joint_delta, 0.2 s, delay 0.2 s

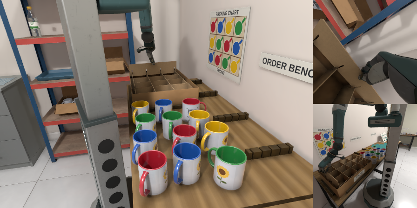R joints -53 79 87 -31 -24, 424 477 163, 30 -1 -95, 31 95 9, 0, tips 16 40 124, 21 51 126, 7 52 125. Torso joints 963. Base. Camera -190 -738 442, 42 81 -41, 88 -47 -5

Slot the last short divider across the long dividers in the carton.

R500557442505494501t507537479i496475486m498487493 B500500500
